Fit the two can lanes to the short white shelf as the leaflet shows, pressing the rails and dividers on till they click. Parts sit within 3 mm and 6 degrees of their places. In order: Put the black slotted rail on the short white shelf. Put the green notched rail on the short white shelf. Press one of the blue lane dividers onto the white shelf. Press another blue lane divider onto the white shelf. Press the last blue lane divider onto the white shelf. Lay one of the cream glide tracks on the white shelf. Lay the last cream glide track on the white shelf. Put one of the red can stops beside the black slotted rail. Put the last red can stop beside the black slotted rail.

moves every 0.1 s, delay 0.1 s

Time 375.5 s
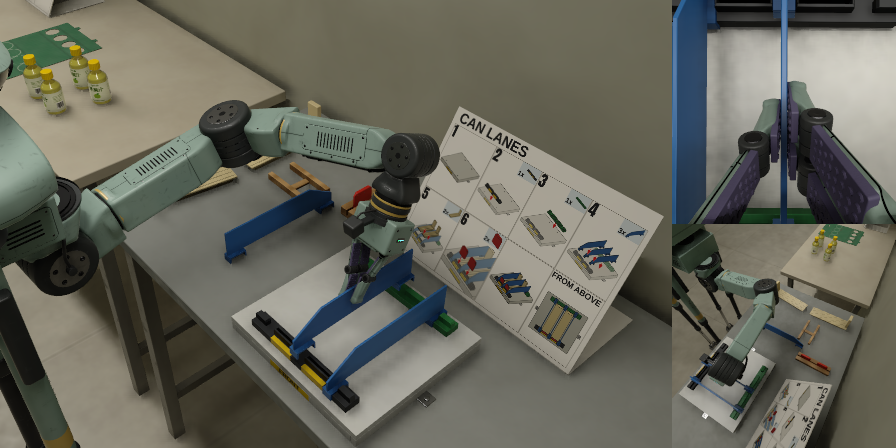C540 R509712456467590471434500575003e455678521

R500509500
R500509500
R500508500
R500504500
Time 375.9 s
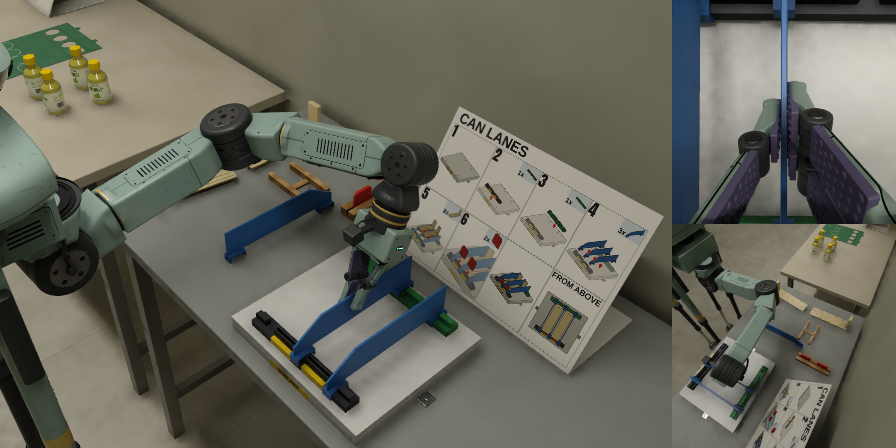C540 R509716456467590471434500575003e455680522

R500501500
hold
hold
R500503500
R500506500
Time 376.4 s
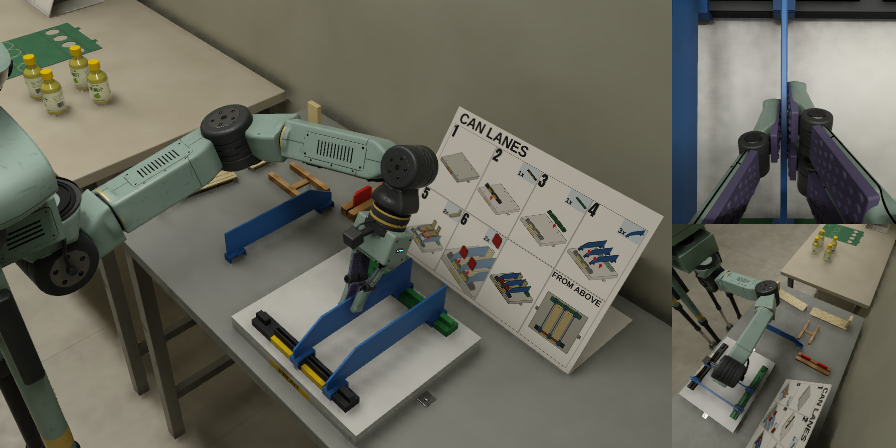C540 R509717456467590471434500575003e455680522

R500508500
R500509500
R500512500
R500515500
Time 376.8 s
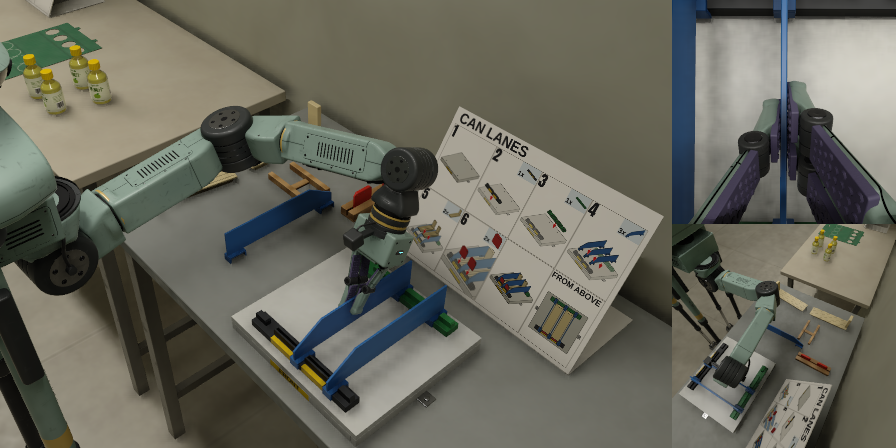C540 R509718456467590470434501575003e455681522

hold
hold
R500511499
R500507499
R500503499
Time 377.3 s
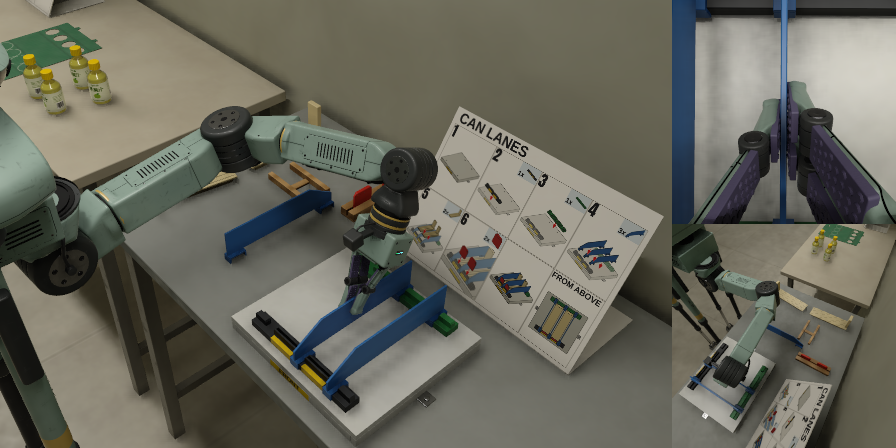C540 R509718456467590470434501575003e455682522

R500499499
R500498499
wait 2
R500497500
R500495500
